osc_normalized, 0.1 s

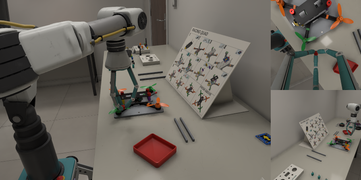R 466 -227 76, 0 0 -100, 50 -87 0, 10, tips 0 -10 199, 9 6 199, -11 6 199. Base. Camera 468 -860 428, 7 90 -42, 99 -11 -8

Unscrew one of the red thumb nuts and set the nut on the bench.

[-0.004, -0.073, -0.031, -0.001, -0.001, -0.324, 1.00, 0.000, 0.000, 0.000, 0.000, 0.000, 0.000, 0.000, 0.000, 0.000, 0.000, 0.000, 0.000]
